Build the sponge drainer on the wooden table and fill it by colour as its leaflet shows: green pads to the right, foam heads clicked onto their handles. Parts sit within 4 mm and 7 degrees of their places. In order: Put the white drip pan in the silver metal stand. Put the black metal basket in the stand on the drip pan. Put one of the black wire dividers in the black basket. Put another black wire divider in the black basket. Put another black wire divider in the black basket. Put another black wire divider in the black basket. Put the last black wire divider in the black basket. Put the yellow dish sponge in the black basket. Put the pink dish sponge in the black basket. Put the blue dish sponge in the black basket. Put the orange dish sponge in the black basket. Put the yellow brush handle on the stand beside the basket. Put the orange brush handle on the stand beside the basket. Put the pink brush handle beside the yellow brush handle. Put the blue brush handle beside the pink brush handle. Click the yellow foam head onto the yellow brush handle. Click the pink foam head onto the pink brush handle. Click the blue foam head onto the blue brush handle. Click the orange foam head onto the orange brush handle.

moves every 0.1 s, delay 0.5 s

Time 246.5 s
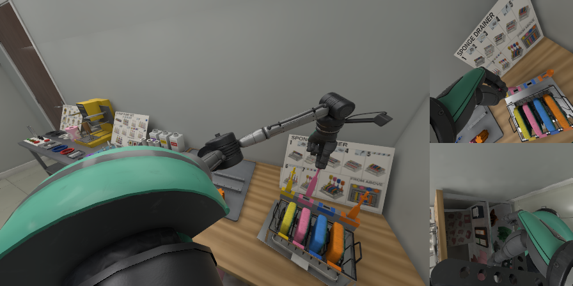C529 R539681185511509599571569486096t515488623i521606624m504606625r487607622l472604602e476591162 L592584351485594470444467424000t517453623i525446625m506453623r490457557l478458552e504559343 E563528

Lr500501502
Ll501501502
L500500500t499496499i499506498m500501500
Lt499495498r500500499l500500499
Lt499493498i498507498
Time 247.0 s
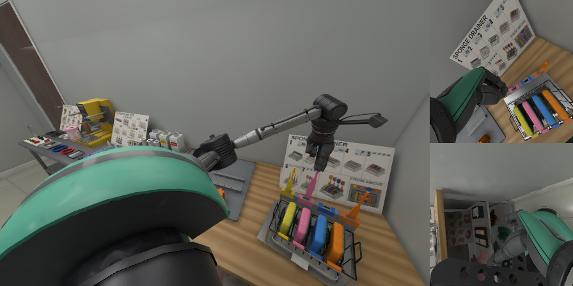C529 R539681185511509599571569486096t515488623i521606624m504606625r487607622l472604602e476591162 L590584350485594470437467429000t517452623i525445626m506453624r490457556l478458551e501561344 E563528

Lt500492497i497507498m500502499r499499498
Lt499494498i498506498m500501499l500499499
L500500500t499499499i499505498m500499500l501500500
L500501500r500501501l501500501
L499502500t499498499r500501502l501501502
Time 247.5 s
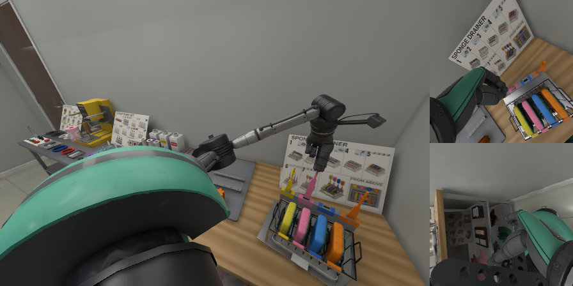C529 R539681185511509599571569486096t515488623i521606624m504606625r487607622l472604602e476591162 L589584350485594470437467430000t517453623i525446626m506453624r490458558l478459552e501561344 E563528

L499502500500500501500t499496499i498505498m501500500l500500501
Lt499495498i498506498m500501500r500500499
L500501500t499494498i498507498r500499498l500499499
L500501500500499500500t500492497i498508497m500502499
Lt499495498i498506498m500501500l500500499
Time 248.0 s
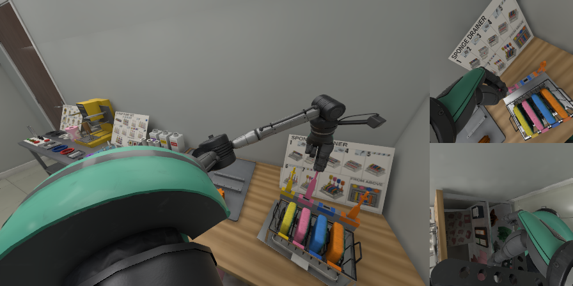C529 R539681185511509599571569486096t515488623i521606624m504606625r487607622l472604602e476591162 L590584350485594470437467430000t517453623i525446626m506453623r490458557l478459552e500561344 E563528

Lt499498499i498504498m500499500
Lr500501501l501501501
Li499505498
Lt499496498i499506498m500501500
L501500500500497500500t499494498i498507498r500499500l500499499
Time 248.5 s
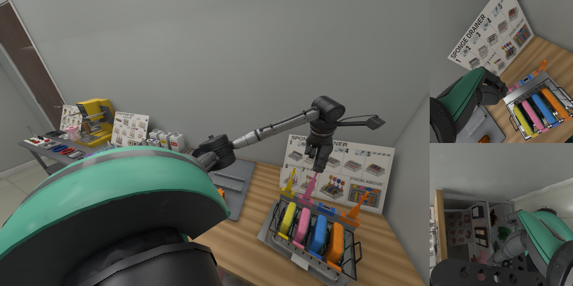C529 R539681185511509599571569486096t515488623i521606624m504606625r487607622l472604602e476591162 L589585350484594470437467429000t517452623i525446626m506453623r490457557l478458552e501561344 E563528

L501500500500495500500t500493497m500502499r500499499
L501501500t499496499i498506498m501500500
Lt499498499i499505498m500499500
L500502499l501500501
L500503500r500500501l501501501
L500503500
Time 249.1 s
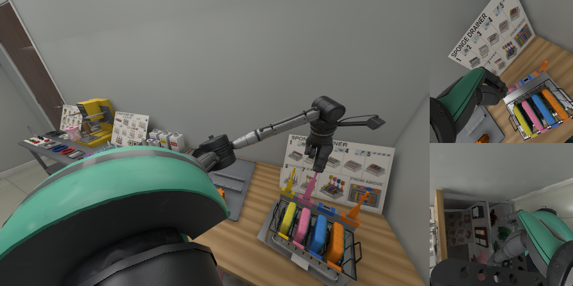C529 R539681185511509599571569486096t515488623i521606624m504606625r487607622l472604602e476591162 L589585350486594469440467427000t516453623i524446626m506454623r490457557l478458552e501561344 E563528

Lt499496499
L500501500t499495498i498506498m500501500r500500499
Lt500493498l500499499
Lt500492497i498507497m500502499
Lt499495498i498506498m500501500r500500499
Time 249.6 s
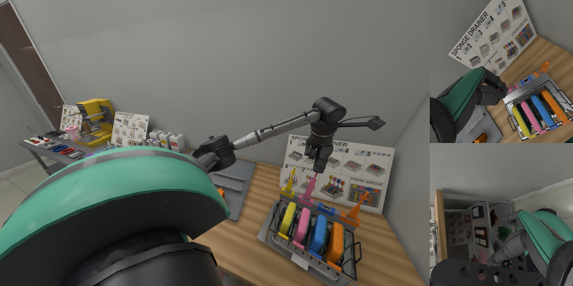C529 R539681185511509599571569486096t515488623i521606624m504606625r487607622l472604602e476591162 L590586350486594469441467427000t517453623i524446626m505453623r490457558l479459552e501562344 E563528

Lt499498499i499505498m501499500
L501500499r500500501
Ll501501501
L501501499t499496498i498506498m500501500
L500503500t499494498r500500499l501500500
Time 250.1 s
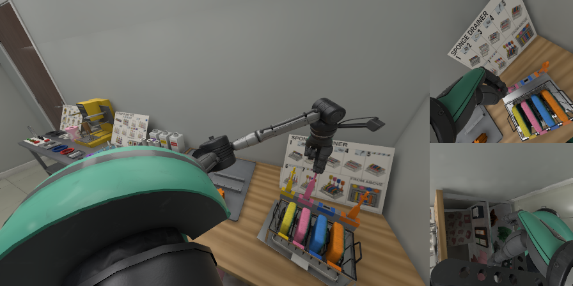C529 R539681185511509599571569486096t515488623i521606624m504606625r487607622l472604602e476591162 L590587350486594469441467427000t516452623i524446626m505453623r490457557l478458551e501562344 E563528

L500504500t499493497i497507497m500502499l500499499
L500504500t499496499i498506498m500501500
Lt499498499i498505498m500499500
Lr500500501l500501501
Lt499497498m499500500
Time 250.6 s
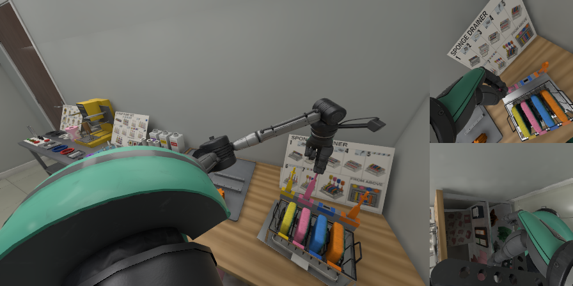C529 R539681185511509599571569486096t515488623i521606624m504606625r487607622l472604602e476591162 L590587349486594469441467427000t517453623i525446626m506453623r490457557l479459552e501562344 E563528

Lt499495498i498506498m500501500r499500500
Lt499494498i498507498l500499499
L500501500t500492497i498508497m500502499
L500503501499500500500t500490496i498509497m500503498r500499499
L499505502t500493497i498507497m500501499
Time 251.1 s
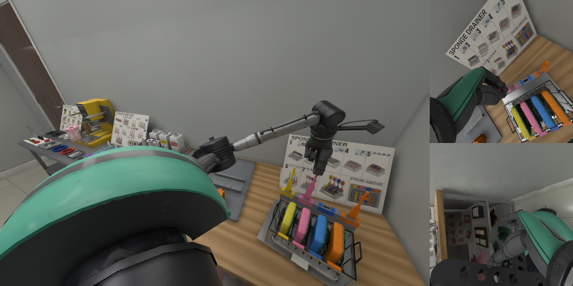C529 R539681185511509599571569486096t515488623i521606624m504606625r487607622l472604602e476591162 L590588349486594469441467427000t517453623i524445626m506453623r490457557l478459552e501562344 E563528

L499507502498500499500t499498499i499505498m500499500
L500508502m500499501
L500509501r500501501l501501501
L500509501499500500500
L500510500t499496499m501500500
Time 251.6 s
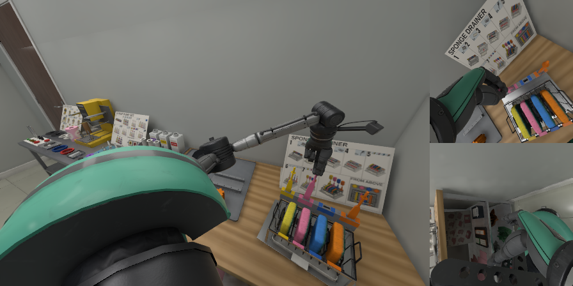C529 R539681185511509599571569486096t515488623i521606624m504606625r487607622l472604602e476591162 L590589350486594468441466427000t517452623i524446626m506454623r490457556l478458551e500563344 E563528

L500509500t499494498i498506498m500501499r500500499
L500508500r500499499l500499499
L500506500t499498499i498505498m500499500
Ll501500500
Lr500501501
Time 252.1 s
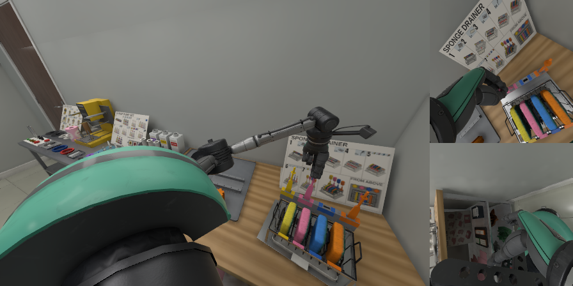C529 R539681185511509599571569486096t515488623i521606624m504606625r487607622l472604602e476591162 L590594350487593466440465428000t517453623i525446626m506453624r490458557l478459552e499565343 E563528

Lt499497499m500500501
Lt499495498i498506498m500501500
Lt499493498i498507498r500499499l500499500
Lt499498499i499501499m500502499
Lt500503499i499497500
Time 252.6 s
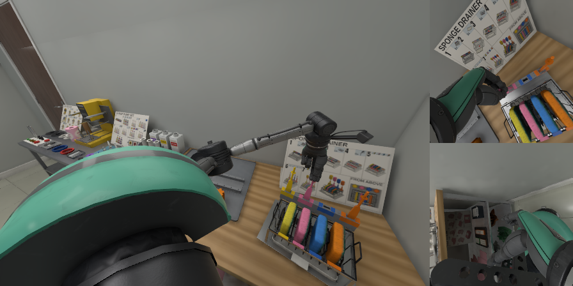C529 R539681185511509599571569486096t515488623i521606624m504606625r487607622l472604602e476591162 L590597350486593466440465428000t517453623i524446626m506453623r490457557l479459551e499566343 E563528

Lt500502499
Lt499505500i499497500m500501499
Lt498508501i499497500
Lt498508501i499497500
Lt497509502i499497500
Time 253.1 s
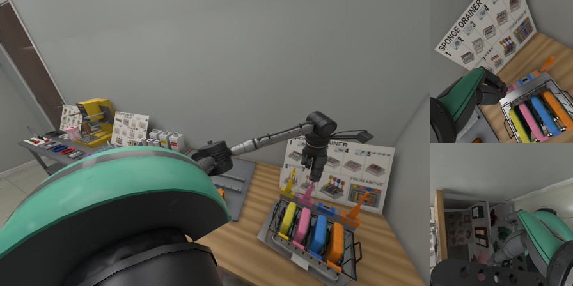C529 R539681185511509599571569486096t515488623i521606624m504606625r487607622l472604602e476591162 L590597350487593466440465428000t517453623i524444626m506454623r490457557l478458551e499566343 E563528

Lt497510502
Lt497510501i499497500
Lt498509501i499497500
Lt498509501i499497500
Lt498510501i499497500
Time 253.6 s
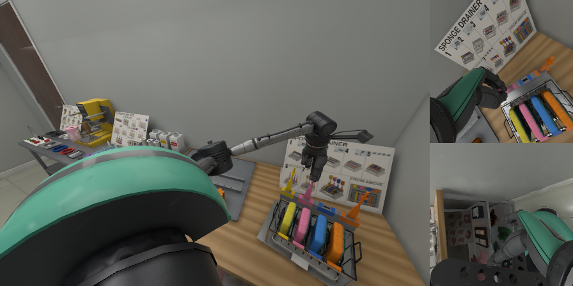C529 R539681185511509599571569486096t515488623i521606624m504606625r487607622l472604602e476591162 L590597350487593466440465428000t517461623i523443625m506454623r490457557l478458551e499566343 E563528

Lt499507500
Li499497500
Lt500501500i499498500m500501500
Lt500498500i500499500m500501500
Lt500498500m500499500
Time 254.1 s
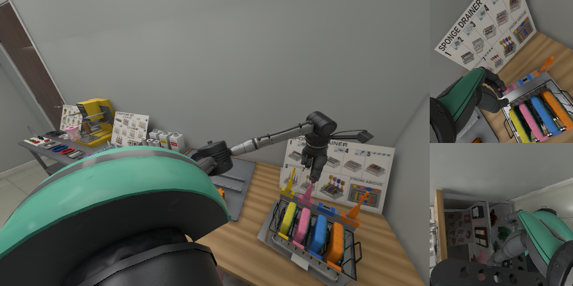C529 R539681185511509599571569486096t515488623i521606624m504606625r487607622l472604602e476591162 L590597350487593466440465428013t513476625i522441624m506453623r490457557l478458551e499566343 E563528

Lt501500500i500498501m500498500
Lt500502500i500497501m500498500
Lt500503500i500496500m500497500
Lt500505500i500491501m500489501r500501502l500501501
Lt501505499i500484500m501476501l501503503
L500501500t502501500i501482501m501474501r500503504l500501503
Lt502497500i501482501m501475501r500503504l501502503
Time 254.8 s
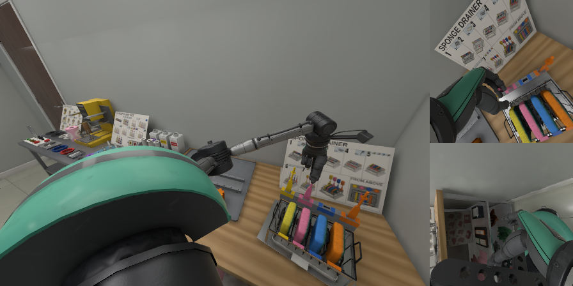C529 R539681185511509599571569486096t515488623i521606624m504606625r487607622l472604602e476591162 L590597350487593466440465428017t513478625i522440624m506452623r490457557l478458551e499566343 E563528

Lt501496500i501484501m501482501r500502504l500501505
Li501486501m501488501
L501503501t500498500r500500502
L500498500t500499500i500505501m501494503r500500502l500500502
L500492500i500512501m500501503
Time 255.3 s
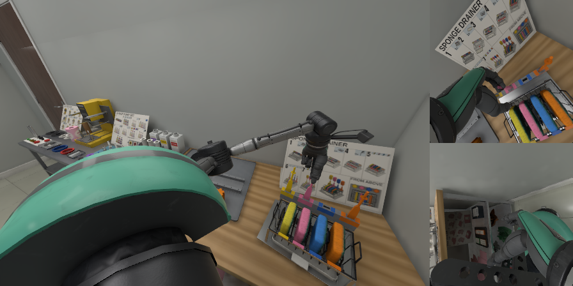C529 R539681185511509599571569486096t515488623i521606624m504606625r487607622l472604602e476591163 L590596350487593466440465428038t514483625i523430624m506430623r490459560l478460554e499565344 E563528

L499486500i500512500m500510501r500500502
L499483498m499510500r500499501
L497478496m499507500r500499501
L496474494m500503500
L496477495
